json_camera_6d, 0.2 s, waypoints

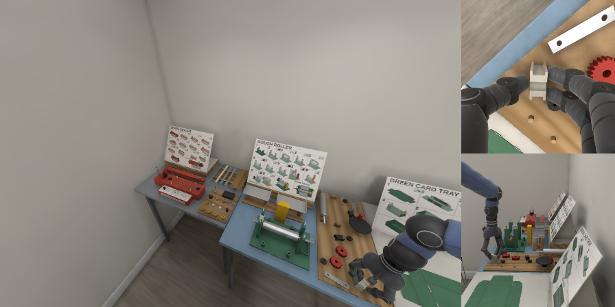R 532 518 612, 1 83 56, -39 -51 76, 21, tips 0 -23 176, 15 21 178, -15 21 178. Base. Camera 825, -1 -83 -56
{"arm": {"position": [0.532, 0.518, 0.612], "rotation": [-0.920, 0.223, -0.322, -0.392, -0.513, 0.764], "gripper": 0.021, "thumb": [0.000, -0.023, 0.176], "index": [0.015, 0.021, 0.178], "middle": [-0.015, 0.021, 0.178]}, "base": [0.000, 0.000, 0.000]}

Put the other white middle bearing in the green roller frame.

{"arm": {"position": [0.532, 0.518, 0.611], "rotation": [-0.920, 0.220, -0.325, -0.392, -0.513, 0.763], "gripper": 0.003, "thumb": [0.000, -0.019, 0.176], "index": [0.015, 0.016, 0.178], "middle": [-0.015, 0.016, 0.178]}, "base": [0.000, 0.000, -0.001]}
